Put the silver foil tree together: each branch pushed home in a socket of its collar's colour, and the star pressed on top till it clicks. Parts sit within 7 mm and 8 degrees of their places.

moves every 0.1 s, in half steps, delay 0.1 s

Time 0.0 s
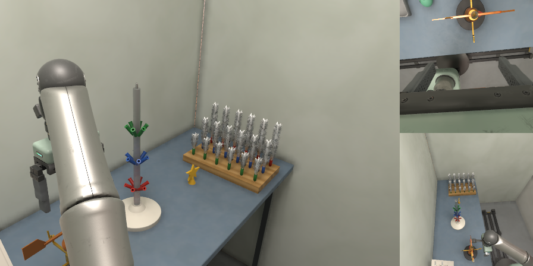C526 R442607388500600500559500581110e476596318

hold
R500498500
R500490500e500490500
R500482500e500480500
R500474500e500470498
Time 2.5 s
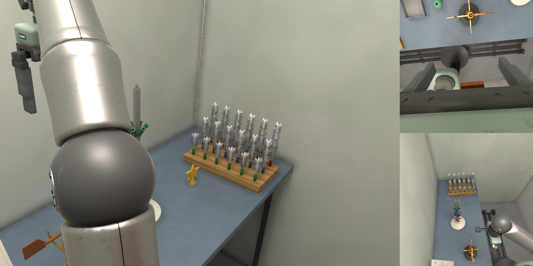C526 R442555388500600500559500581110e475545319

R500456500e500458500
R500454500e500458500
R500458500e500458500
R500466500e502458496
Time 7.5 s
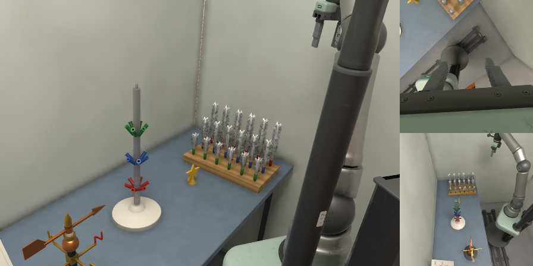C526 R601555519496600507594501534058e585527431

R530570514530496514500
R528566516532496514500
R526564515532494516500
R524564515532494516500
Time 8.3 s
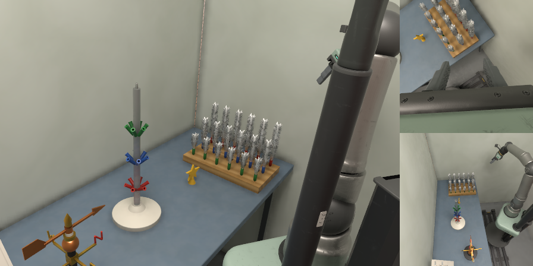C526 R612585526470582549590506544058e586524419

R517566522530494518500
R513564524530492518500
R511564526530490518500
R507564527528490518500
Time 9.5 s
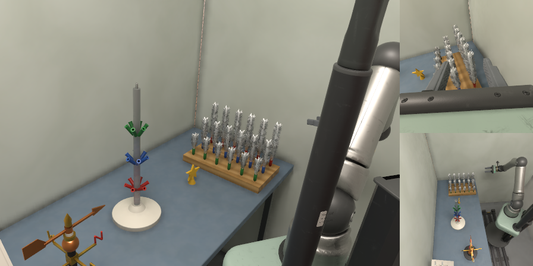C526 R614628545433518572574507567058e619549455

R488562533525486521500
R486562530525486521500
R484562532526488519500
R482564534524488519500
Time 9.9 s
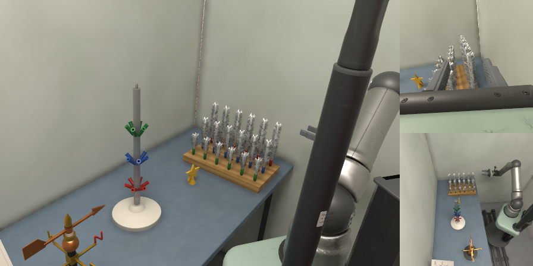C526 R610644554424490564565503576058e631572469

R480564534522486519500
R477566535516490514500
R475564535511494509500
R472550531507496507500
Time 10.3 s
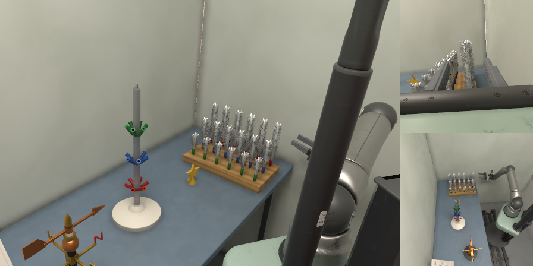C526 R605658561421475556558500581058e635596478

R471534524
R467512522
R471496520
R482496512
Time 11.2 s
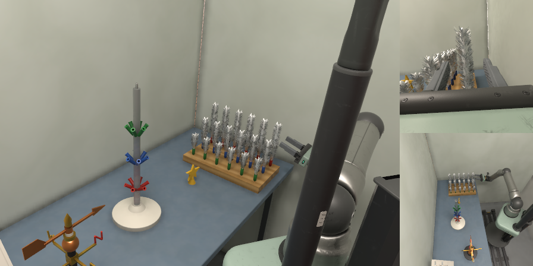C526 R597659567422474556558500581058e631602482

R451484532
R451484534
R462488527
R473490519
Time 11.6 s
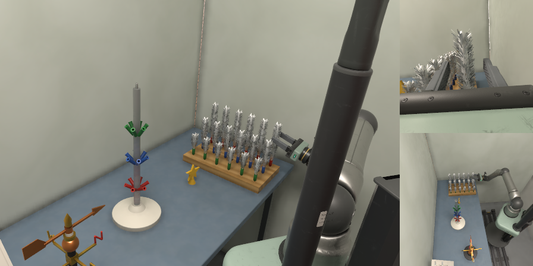C526 R587656574421474556558500581058e626601485

R487494510
hold
hold
R500500498500500500470
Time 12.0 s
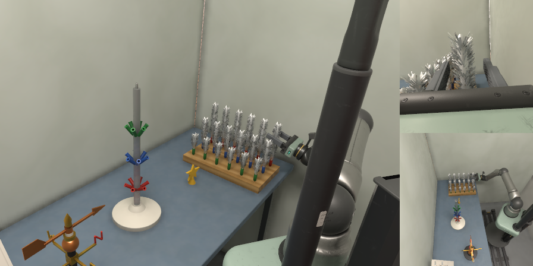C526 R586655575422474556558500581058e625601486

hold
R502500500
hold
hold
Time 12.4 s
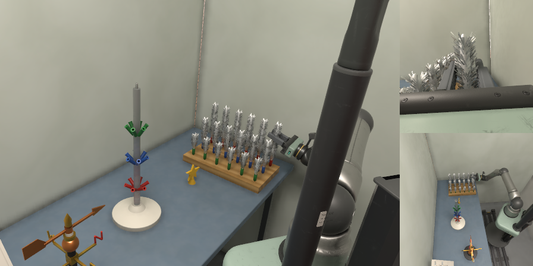C526 R586655575422474556558500581031e625601486

R500500500500500500495
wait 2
R500478500
R500452500
R500430500500500498500
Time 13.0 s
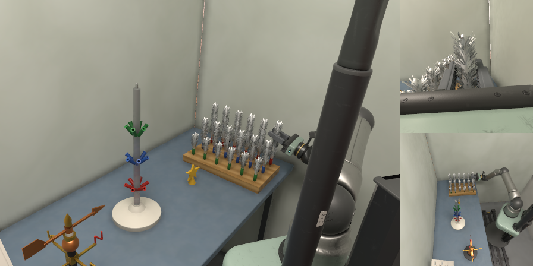C526 R586650575422474556558500581031e625596485

R498418500
R496404498497498496500
R493398495493496493500
R485398490489494491500
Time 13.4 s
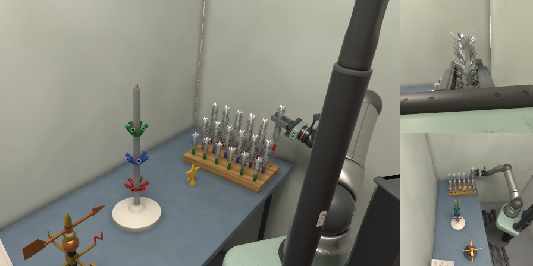C526 R585627575420479556557501582031e622578479

R478402485486494486500
R466408480484492484500
R453418472482490484500
R438434466480488483500
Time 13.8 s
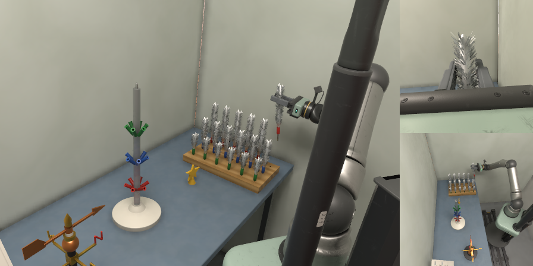C526 R576608569415497552552506585031e614558469

R423450458480488485500
R413472455480488485500
R407490454480486485500
R403504455479486487500
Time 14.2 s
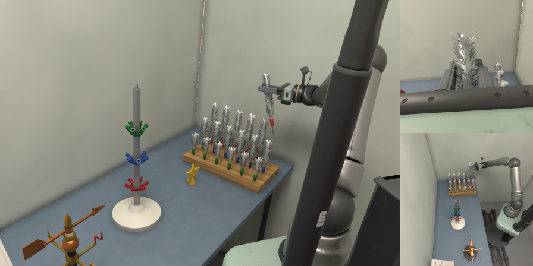C526 R559603561411512544546513588031e602545460

R401514457479486489500
R400522459479486489500
R402526459479484491500
R404528461481484491500
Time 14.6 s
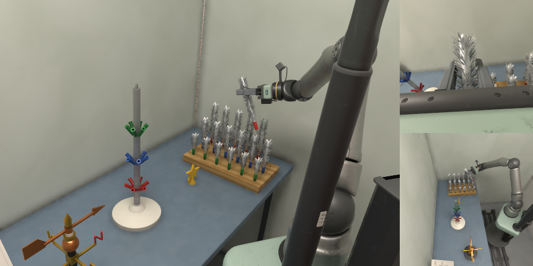C526 R537607551408525531537525590031e593541458

R404530463481484493500
R402530465478484495500
R401530467478484495500
R403530467478484495500
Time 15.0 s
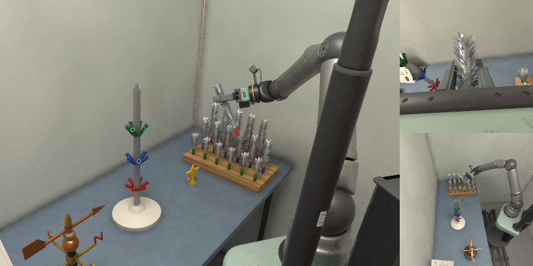C526 R512614543406533513526539588031e586543462

R403530469478484497500
R403532469478484497500
R403530471478482499500
R403528471478482501500e449538538
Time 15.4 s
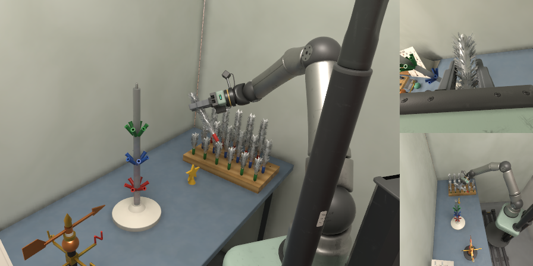C526 R493620537406535497516552584031e577549470

R405530474478484501500
R403528473477484503500
R402528475477484503500
R402528477479486503500
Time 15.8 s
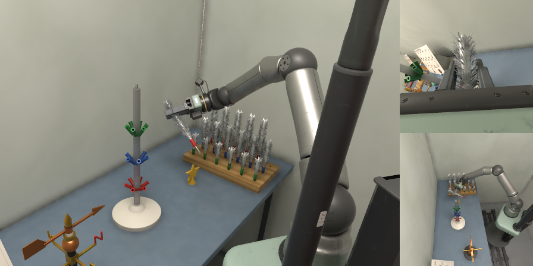C526 R468628531408531477504568573031e565560478

R400528477483488504500
R400528479490492503500
R398528481494496501500
R397528483
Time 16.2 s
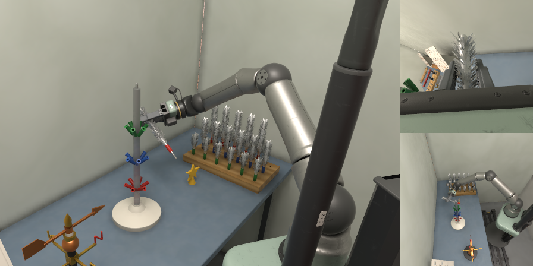C526 R446634526409527469498573568031e552573484

R399528485
R403528487
R407526488
R417524489
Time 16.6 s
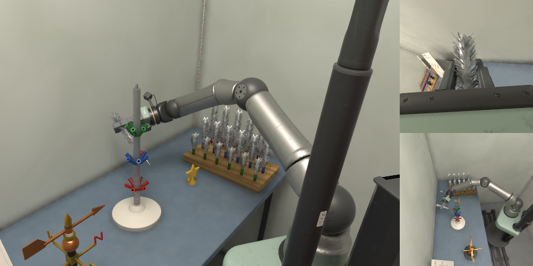C526 R424640523409527469498573568031e538586484

R429520489
R443518491
R455518490
R477516489
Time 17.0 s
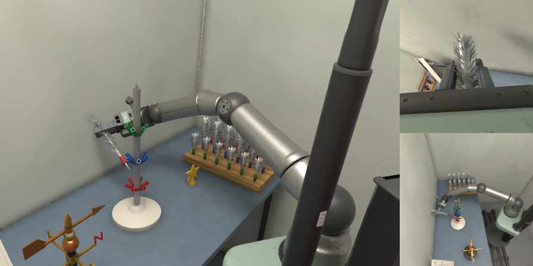C526 R412644521409527469499573568031e528596482

R498512488
R505508493
hold
hold
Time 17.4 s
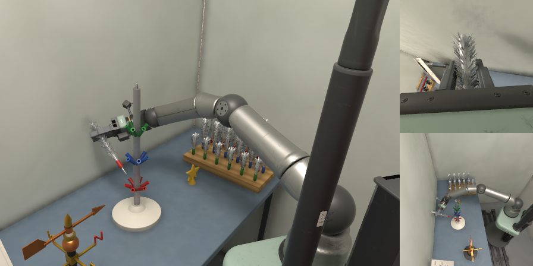C526 R413646520409527470499573568031e528595482

hold
R511504491e504486501
R520510482500498500500e514476500
R520510482e514480502
R513510490
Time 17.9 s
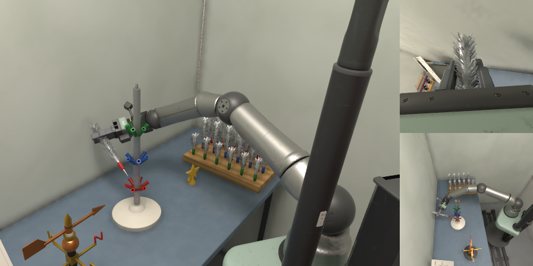C526 R416648517409527469498573568031e531592482

R507506495
hold
hold
R507504493
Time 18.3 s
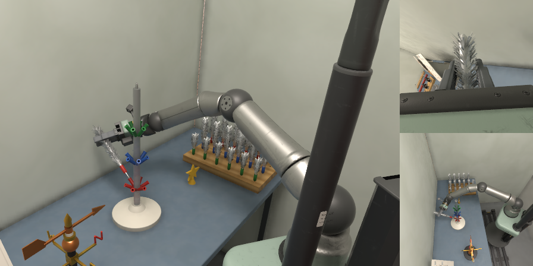C526 R417648516409527469498573568031e531591482

R514510486
R518514484
R516514488
R509508493
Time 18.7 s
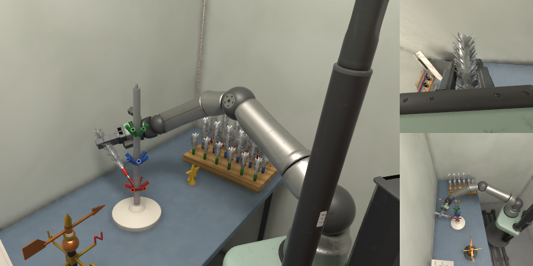C526 R420651514409527469498573568031e534589483

hold
hold
R502502498500500500527
hold
hold
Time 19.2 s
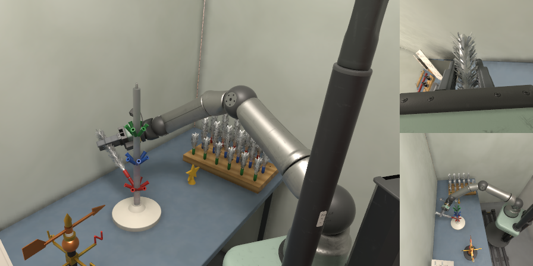C526 R420651513409527469498573568056e534588483

R500500500
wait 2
R521494507
R544488516
R563484528500502498500
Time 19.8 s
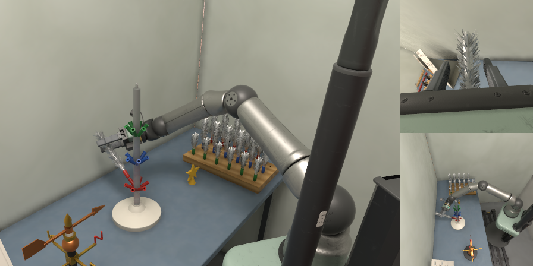C526 R425650515409527469498573568058e538586484

R572486534499502496500
R586484539497506494500
R593486544497510490500
R595488543496514483500e544444488
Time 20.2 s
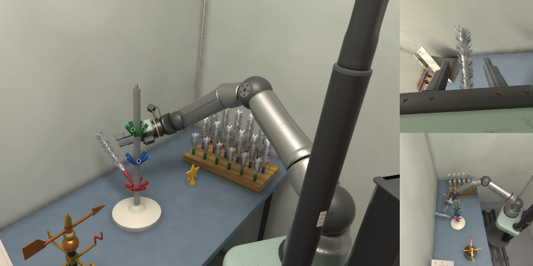C526 R444647523409531474506574567058e549577485

R593490542497518479500e537440481
R591488542497518477500e535444478
R593490542497518477500e531450476
R596490541497518477500
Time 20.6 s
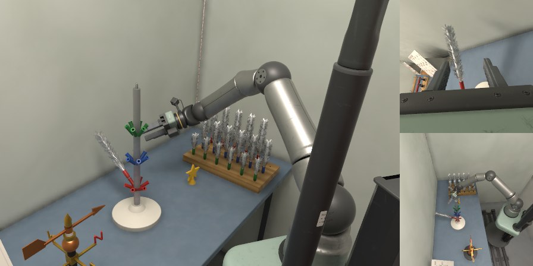C526 R462644531411543484524573563058e557565480

R596490539499516478500
R596490541499516476500
R596492541499516476500
R598490539501514476500
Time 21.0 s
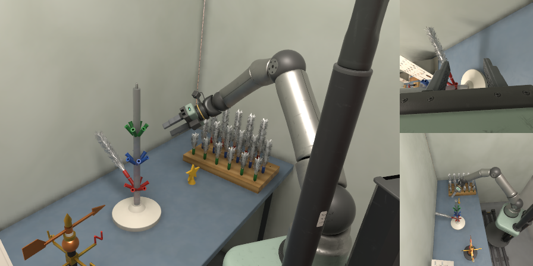C526 R486642541420560496547567557058e562556474

R600492537501514476500
R598492537503512474500
R598490537503512474500
R598490539503512474500
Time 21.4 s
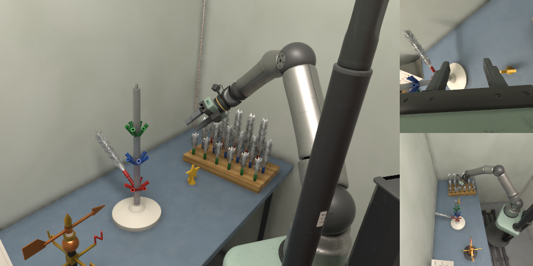C526 R509640549433574504565556552058e566551470

R598492539503512474500e497490490
R598494537504510472500
R598494537506510472500
R602494539506510472500
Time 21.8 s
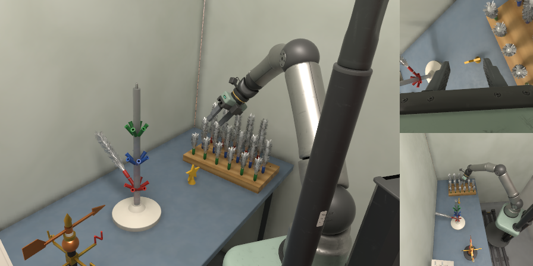C526 R528638556448584511577542548058e566550469

R600494539506508472500
R600498539506506472500
R600500539506506471500
R600504541508506471500
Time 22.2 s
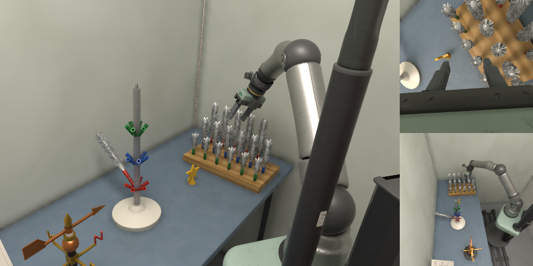C526 R554637566470594518587520545058e567551471

R597506543508506473500
R595516545505506478500
R583530545504502484500
R560546538504500488500
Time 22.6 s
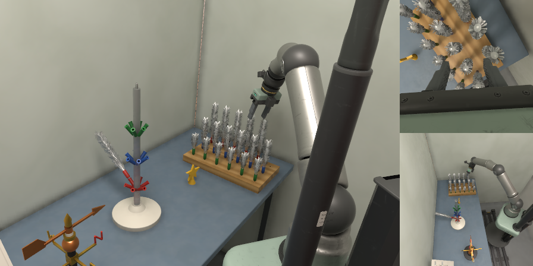C526 R572640574485596522591504542058e570558477

R532558530503502494500e502542533
R509560521
R498556516
R494544511
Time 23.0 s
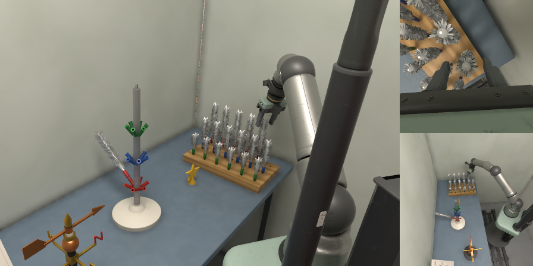C526 R578654581489597523591500542058e570566483

R495534507
R498518504
hold
hold
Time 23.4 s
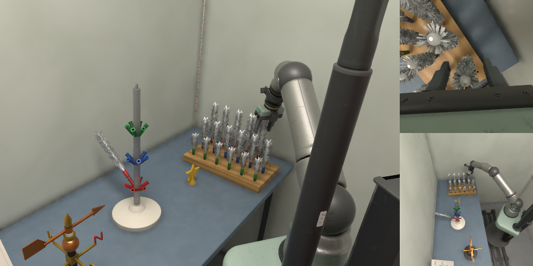C526 R578658582489597523591500541058e570569485

hold
hold
R500500500500500500470
hold
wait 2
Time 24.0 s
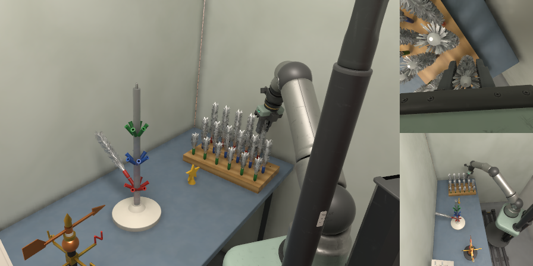C526 R578658582489597523591500541031e570569485

hold
R500502500500500500495
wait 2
R500478500
R500452500
R500426500
R500412500
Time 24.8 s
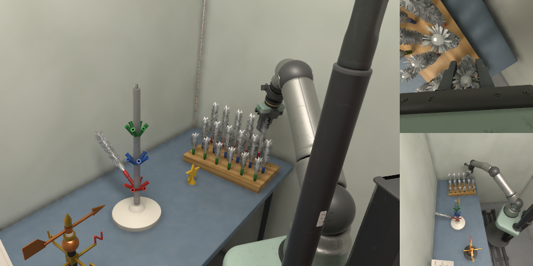C526 R578649582489597524591500541031e570565483

R499400496
R497394494500500502500
R496392487501498506500
R494394481502498512500
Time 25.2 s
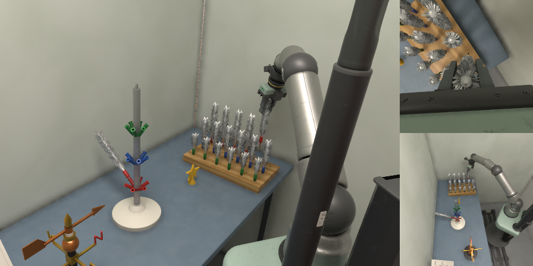C526 R577626580487596524591502542031e572558477

R488396470504498519500e513456463
R479404459503498525500
R467422439502498529500
R462442422500500528500
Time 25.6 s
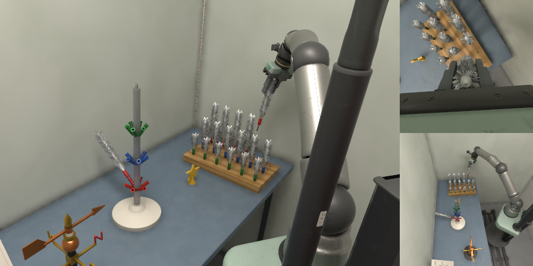C526 R574607573473593526589514543031e575546466

R451474413498500528500
R443502410496498528500
R441522412492498527500
R438534415491500525500
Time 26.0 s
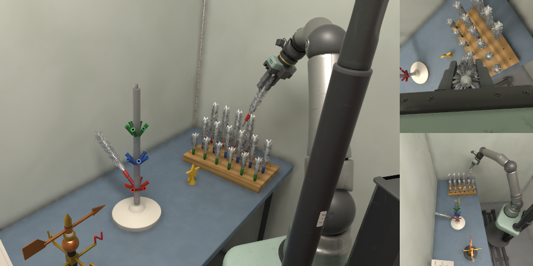C526 R562603554454585525584533543031e576535450

R436544419491500525500
R433548423489500525500
R435550429487500525500
R434552431485498524500
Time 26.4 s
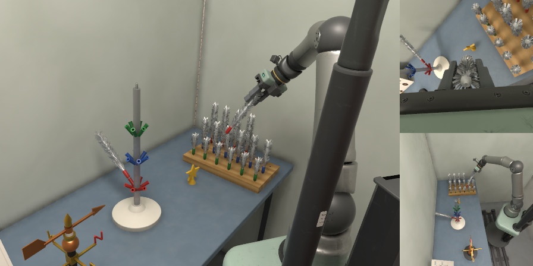C526 R546614534436575519575554539031e577531442

R432552435483498524500
R430554436483500524500
R429554440481500522500
R429552444479500521500
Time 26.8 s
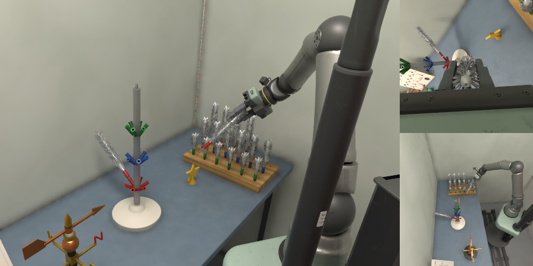C526 R532624522425565511565569532031e576532444

R428552448477498521500
R431550453480498518500e479522540
R439548460484500512500
R444544467489500509500
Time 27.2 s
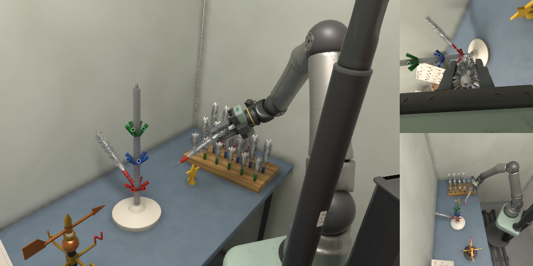C526 R516636511416555500553582520031e572536452

R455536476
R462530481498500502500
R470522486
R479518491
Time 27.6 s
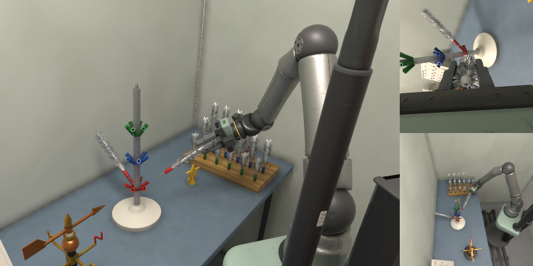C526 R506644506414552498551584517031e568539457

R489508494
hold
R500500500
hold
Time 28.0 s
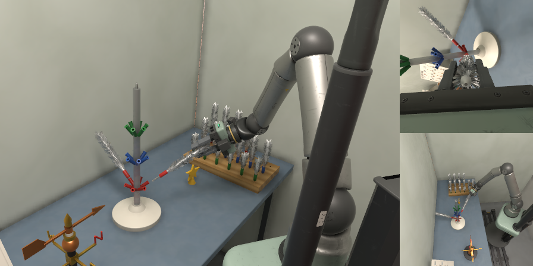C526 R504645505415552498551584517031e568540457

R498500500
R488502498
R480504497
R480506497
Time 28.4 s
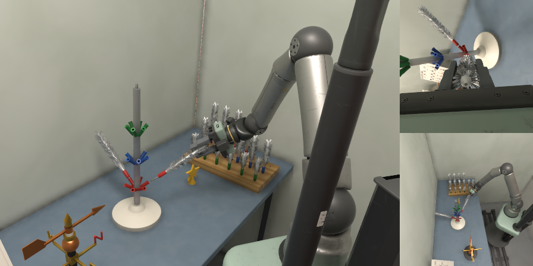C526 R501646505415552498551584517031e567540457

R484508496
R483512494
R481514491
R481514493
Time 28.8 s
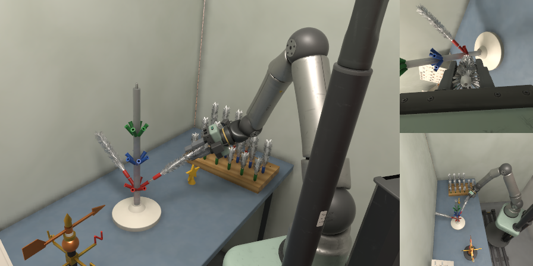C526 R498648504415552498551584517031e565541459

R483512494
R488508496
hold
hold
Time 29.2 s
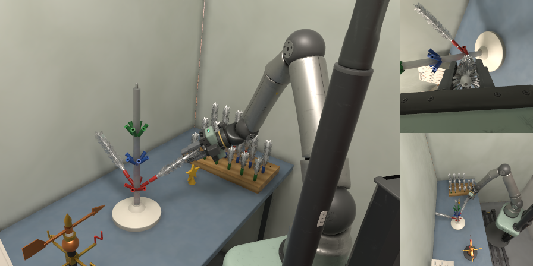C526 R496650503414552499551585517031e564542460

R496502498500500500527
hold
hold
hold
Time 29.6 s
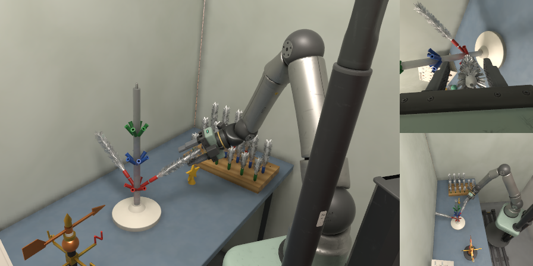C526 R495650503414552498551585517058e564542460

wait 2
R520488501
R542476503
R561468512498502500500
R569470525496504499500
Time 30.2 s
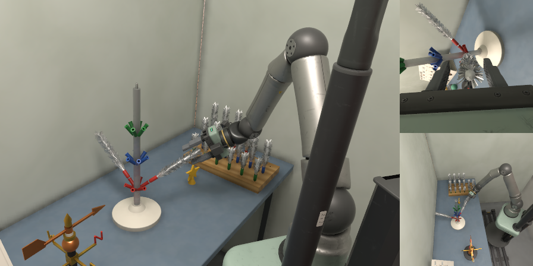C526 R503645504414552499551585516058e568539457

R573478544490514499500
R567486557484522496500
R559492560482526496500
R553494559480530497500
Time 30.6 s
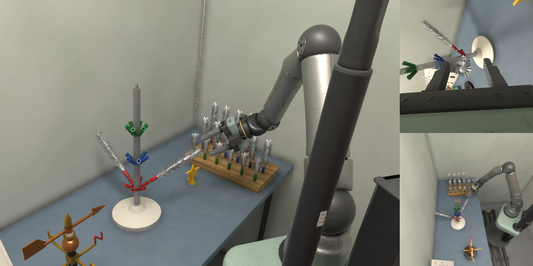C526 R518642515416554506554584500058e573539456

R549496557478530497500
R547496556478528497500
R545496556478528497500
R547496555478528499500
